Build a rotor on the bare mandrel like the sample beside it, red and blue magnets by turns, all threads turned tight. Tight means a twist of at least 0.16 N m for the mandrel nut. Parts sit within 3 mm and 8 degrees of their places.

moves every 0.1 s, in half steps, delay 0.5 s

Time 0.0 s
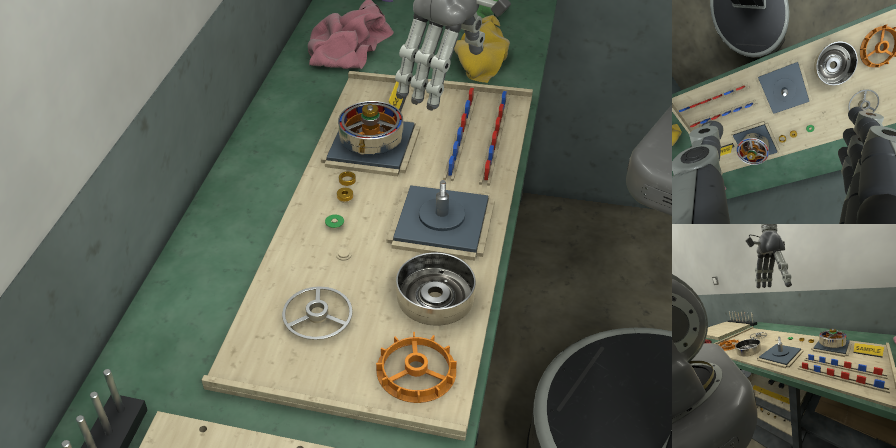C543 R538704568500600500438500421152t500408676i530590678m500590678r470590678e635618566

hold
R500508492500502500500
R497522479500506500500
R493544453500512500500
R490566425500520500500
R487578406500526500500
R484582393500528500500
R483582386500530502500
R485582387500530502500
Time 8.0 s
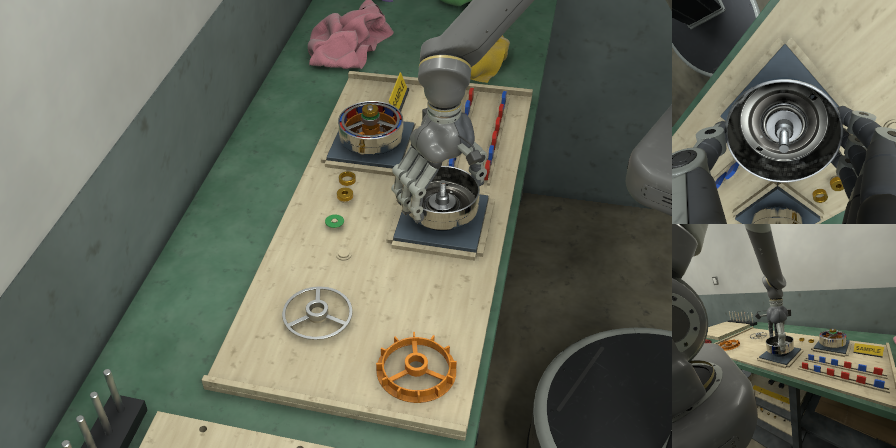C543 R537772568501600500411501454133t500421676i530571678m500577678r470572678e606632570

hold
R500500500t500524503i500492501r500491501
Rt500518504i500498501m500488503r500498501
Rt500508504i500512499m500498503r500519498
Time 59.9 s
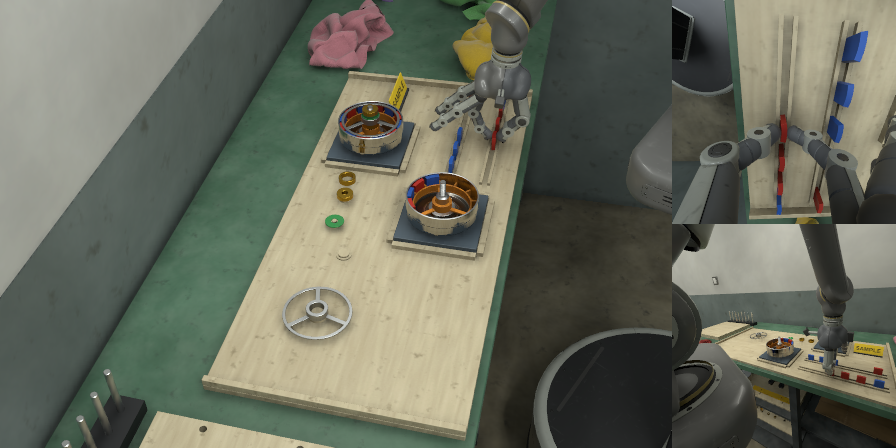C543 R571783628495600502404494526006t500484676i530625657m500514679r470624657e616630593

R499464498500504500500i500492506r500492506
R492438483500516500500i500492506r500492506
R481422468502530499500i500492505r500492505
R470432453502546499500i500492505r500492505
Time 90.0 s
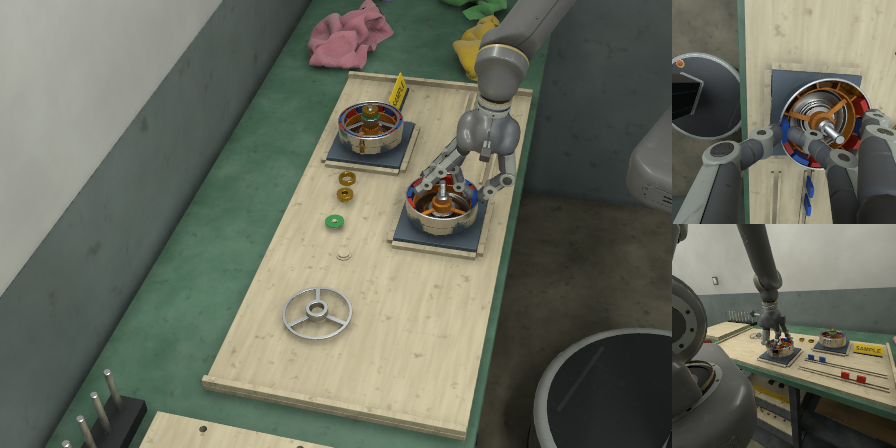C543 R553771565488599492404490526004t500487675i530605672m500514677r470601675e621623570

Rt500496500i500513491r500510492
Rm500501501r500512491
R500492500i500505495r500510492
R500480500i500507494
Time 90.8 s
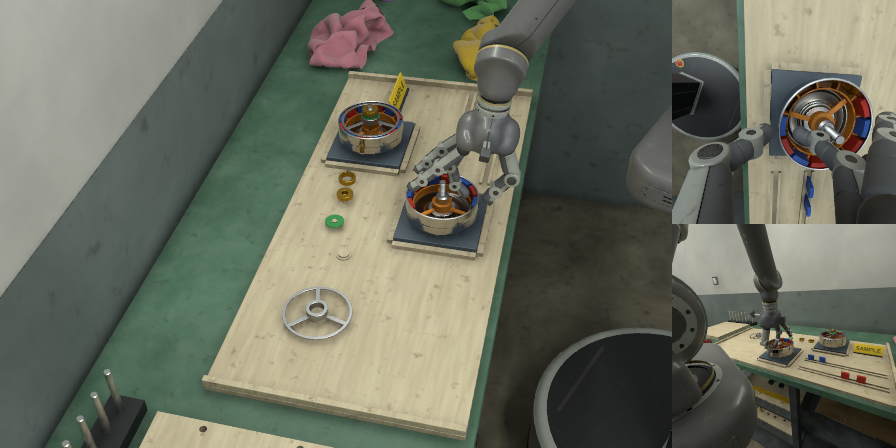C543 R553771565488599492404490526024t500475675i530617664m500522678r470618663e621623570

R524500586501590496500
R526500595500598498500
R527500598503602497500
R527500598501602494500
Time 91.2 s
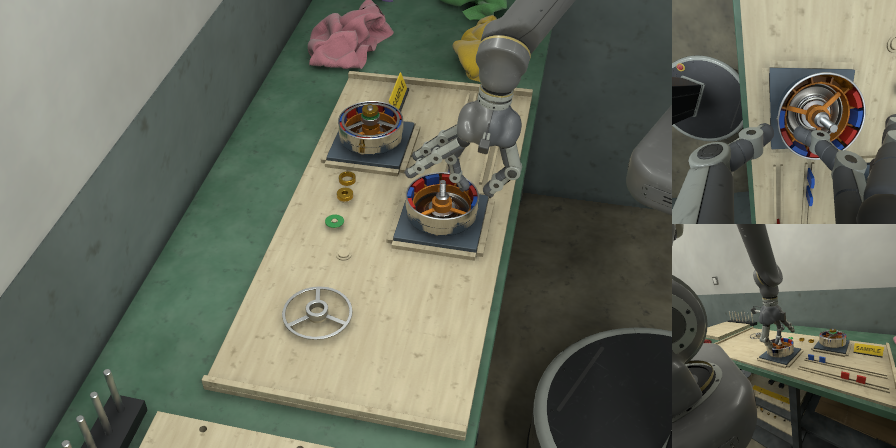C543 R554767567487599493406490533025t500475675i530623658m500523678r470624657e625622569

R525500599501600496500
R524500601501602496500
R527500599499602496500
R525500599499602496500
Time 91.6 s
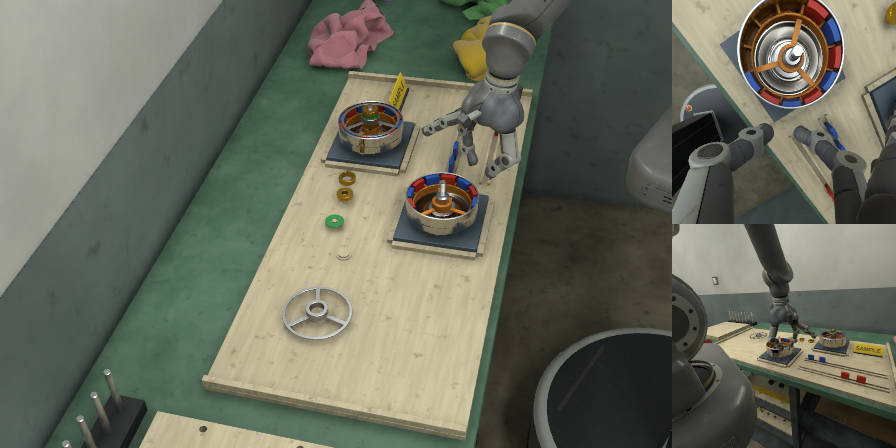C543 R558767585488599502444492582025t500475675i530624657m500523678r470624657e627621569

R524502601499602498500
R526502601499600498500
R526502601499600498500
R526508601498602500500
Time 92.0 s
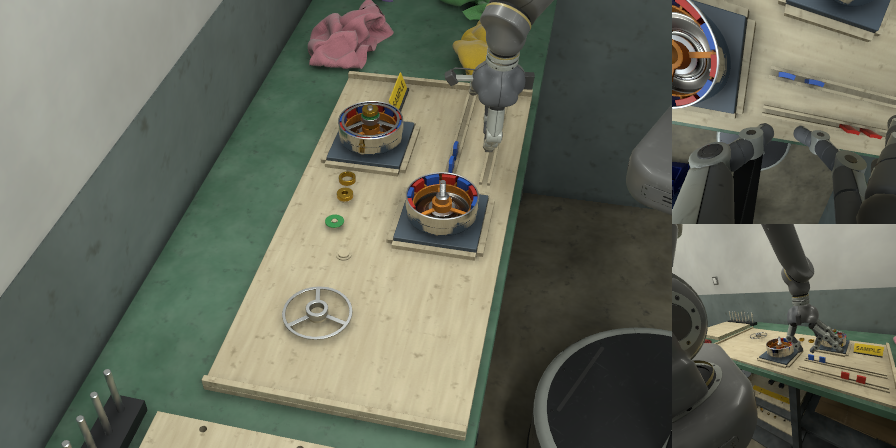C543 R565767607496600508519493598025t500475675i530624657m500523678r470624657e623622569

R524524595498594501500
R523544582498580501500
R516548558500558500500
R507536529500530500500
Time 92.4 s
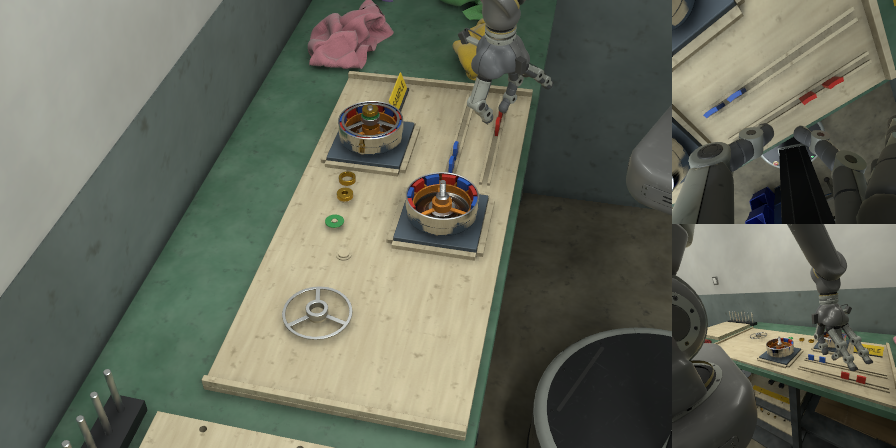C543 R571767629504600506583494556025t500475675i530624657m500523678r470624657e615627574

R504518509501510502500
hold
hold
hold
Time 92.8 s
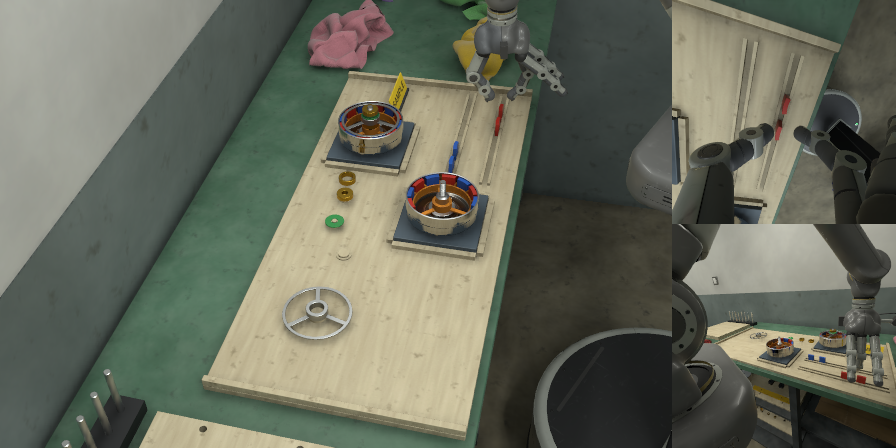C543 R576772649506600499599494487025t500475675i530624657m500523678r470624657e602636583

hold
R499514498t500504501m500494500
R499528496500498500500
R499528496t500504500m500494499
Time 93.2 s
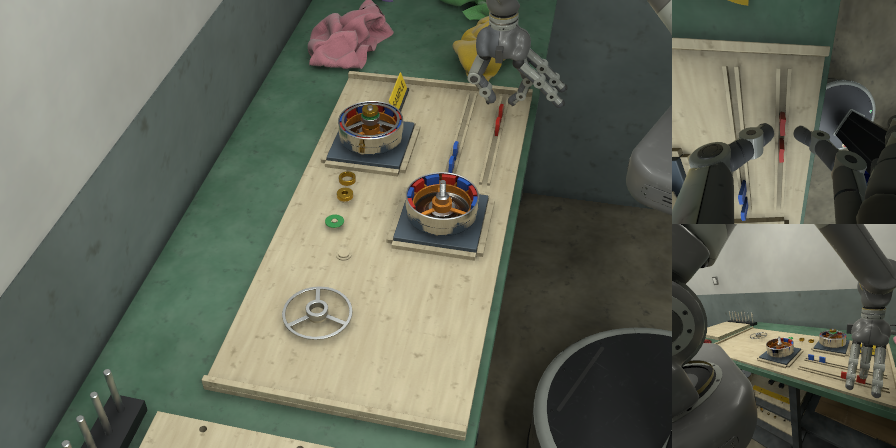C543 R578777653505600499596495473025t500475675i530624657m500523678r470624657e599640587

R500518498t500506500m500494500
R502508499t500506500m500494500
R500502500t500505500m500495500
Rt500505500m500494500
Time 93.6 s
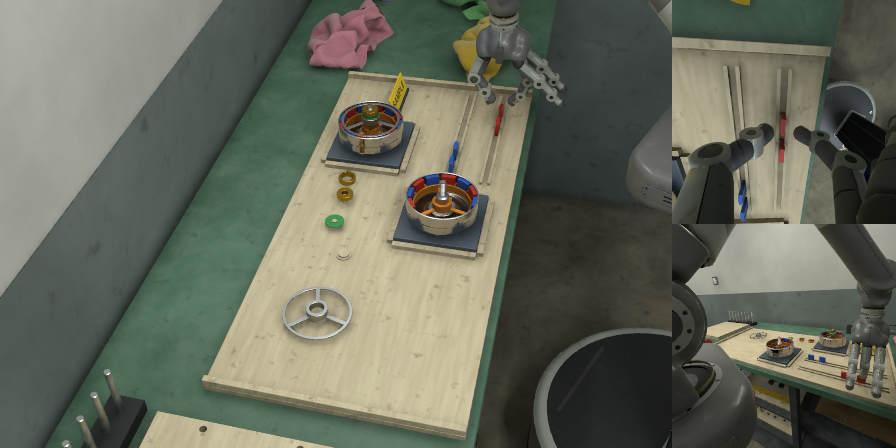C543 R577778653505600499596495473023t500475676i530624657m500522679r470624657e598640587

Rt500501499m500498499
Rt500509496i500497503m500485493r500497503
R500498500t500518491i500493506m500472484r500494505
R500482500t500524488i500493506m500465479r500493506
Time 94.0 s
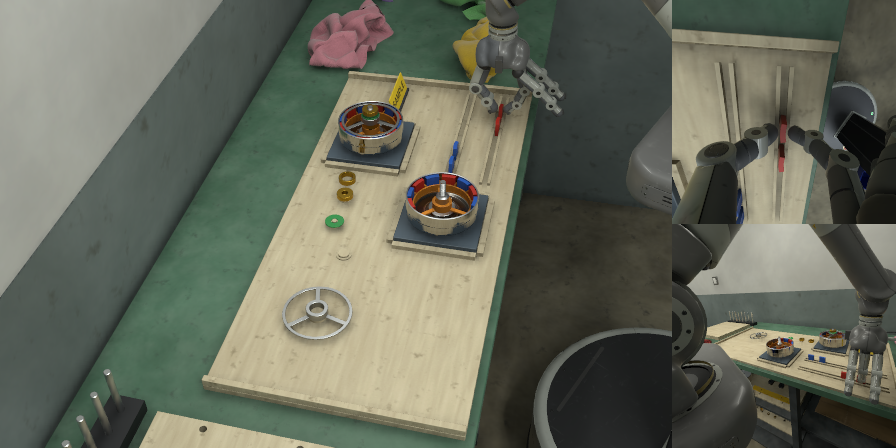C543 R577783652505600499596495474010t500481676i530624657m500514678r470624657e596642589

R499462496500498500500i500492506r500492506
R495436480500486498500i500492506r500492506
R487418460500468498500t500522489i500492506r500492506
R479426427502444499500i500492505r500492505
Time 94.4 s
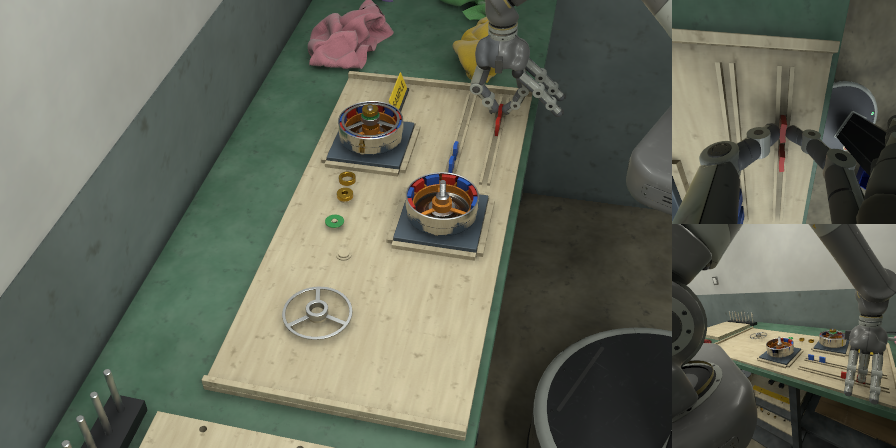C543 R577783652505600499596495474005t500483676i530624657m500512678r470624657e597642588

R472446400502422500500i500492505r500492505
R466470382502408500500i500493504r500492505
R463490377504404499500i500492504r500492505
R463500375504404501500r500492504
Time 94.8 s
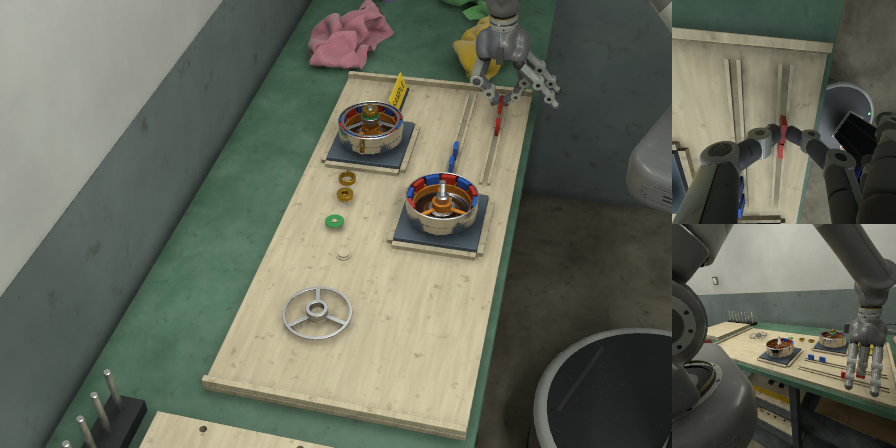C543 R577775651505600499598495478002t500485675i530615665m500511677r470615665e600638584

R465500376501406502500i500494503r500494503
R467498378500406502500i500494503r500495502
R465500378500404502500
R463500377499404504500
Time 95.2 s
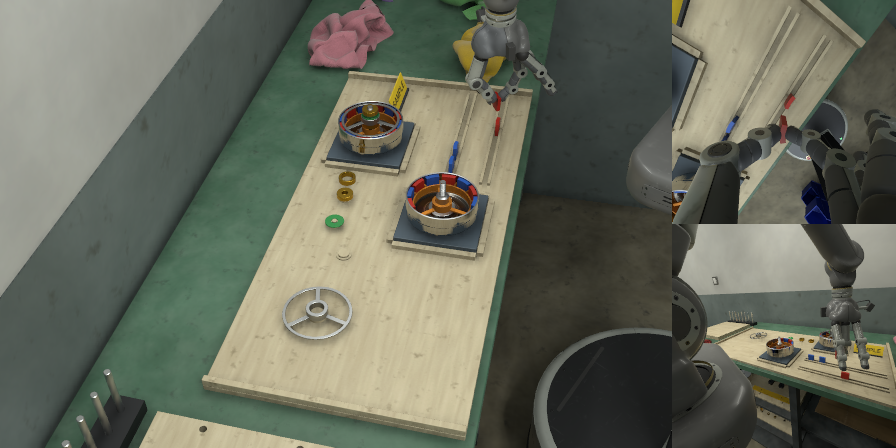C543 R571762630504600504594495533002t500485675i530605671m500511677r470605671e615626572

R465500378499404506500
R466498380497406505500
R466500382497408503500
R468500399497420503500
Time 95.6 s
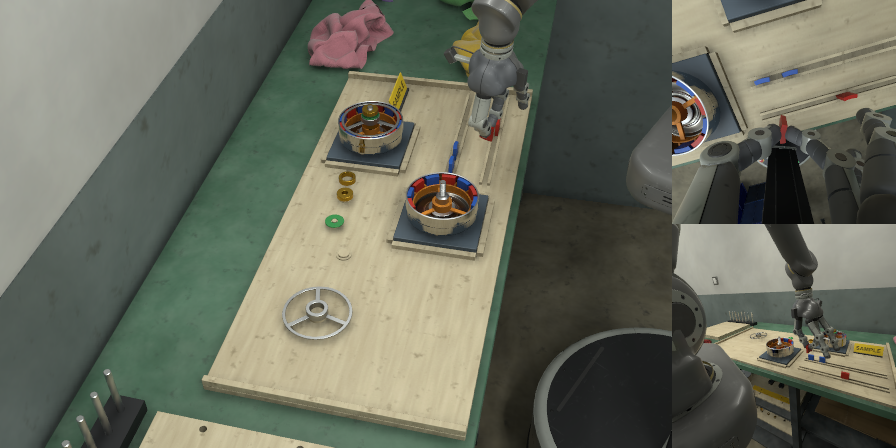C543 R562762603498600508547494588002t500485675i530597675m500511677r470597675e624622565

R476502422496438501500
R487506453496462501500
R492512482498484501500
hold
